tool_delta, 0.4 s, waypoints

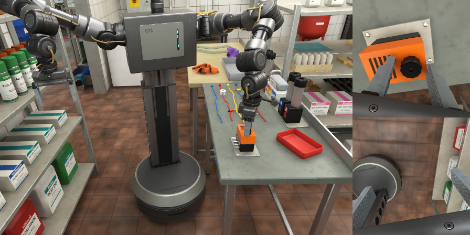R -482 401 858, 0 100 0, -97 0 -25, 110. L 272 554 833, 0 100 0, -41 0 -91, 46. Base. Camera 660, -2 50 86, 100 4 0

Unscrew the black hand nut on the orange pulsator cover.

R500500500 L500500504500500500500 B500500500
